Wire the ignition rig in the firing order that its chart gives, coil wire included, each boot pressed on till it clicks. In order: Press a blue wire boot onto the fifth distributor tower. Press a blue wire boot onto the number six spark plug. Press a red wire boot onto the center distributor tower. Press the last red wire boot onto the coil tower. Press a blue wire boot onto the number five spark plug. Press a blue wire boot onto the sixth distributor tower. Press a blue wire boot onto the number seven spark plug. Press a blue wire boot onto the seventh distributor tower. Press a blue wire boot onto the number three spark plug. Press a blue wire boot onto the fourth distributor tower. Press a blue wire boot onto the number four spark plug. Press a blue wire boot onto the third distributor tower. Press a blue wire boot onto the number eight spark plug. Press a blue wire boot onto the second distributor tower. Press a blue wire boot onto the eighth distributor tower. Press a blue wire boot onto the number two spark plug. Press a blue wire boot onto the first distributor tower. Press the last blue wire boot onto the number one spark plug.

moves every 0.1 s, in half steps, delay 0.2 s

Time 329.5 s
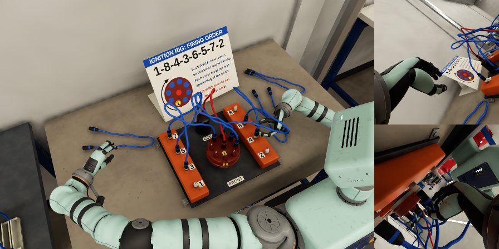C555 R565732404402502480520505402024t513521604i520557605m505557605e665737400 L432702363529566569471575441022t513478605i520443605m505443605e470668286

R501486502490500501500
R501478504482500500500t500503500i500498500m500498500
R501484504i500499500m500499500
Rt500507498i500497499m500497499
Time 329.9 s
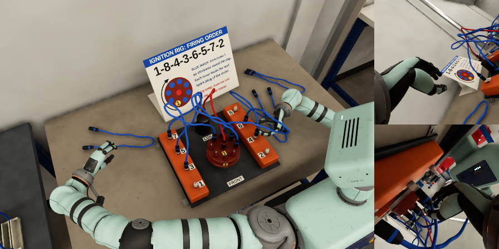C555 R565729405402501480520498402023t513521604i520557605m505557605e664737400 L432702362529566569471575441022t513478605i520443605m505443605e470668286

Rt499500500i500501500m501500500
Rt500503499i500499500m500498500
Rt500506499i500497500m500497500
Rt499500500i500499500m500499500
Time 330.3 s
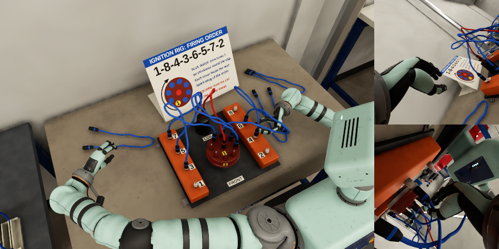C555 R565729405402501480520497402019t513524604i520556605m506556605e664737400 L432702362529566569471575441022t513478605i520443605m505443605e470668286

Rt499500500
Rt500504499i500499499m500498499
Rt500502501i500497501m500496501
Rt500502501i500497501m500496501
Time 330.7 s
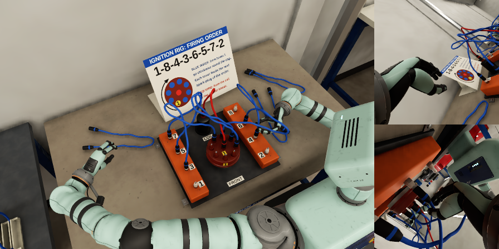C555 R565729405402501480520497402016t513526604i520554605m506554605e664737400 L432702362529566569471575441022t513478605i520443605m505443605e470668286

Rt500502501i500497501m500496501
Rt500505500i500494500m500494500
Rt500506500i500494500m500494500
Rt500506500i500494500m500494500
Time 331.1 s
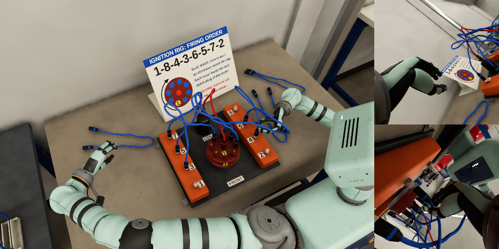C555 R565729405402501480520497402009t513528605i520550606m506548606e664737400 L432702362529566569471575441022t513478605i520443605m505443605e470668286

Rt500507499i500492499m500494499
Rt500504499i500491498m500493499
Rt500507498i499495498m499497498
Rt501513497i498494498m499495498
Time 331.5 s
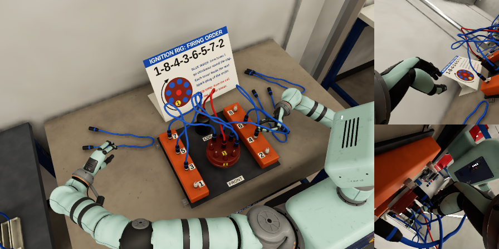C555 R565729405402501480520497402005t512528606i522546607m506544607e664737400 L432702362529566569471575441022t513478605i520443605m505443605e470668286

Rt501517495i497493497m499494496
Rt501515496m499493497
Rt501512497i498493498m499494497
hold
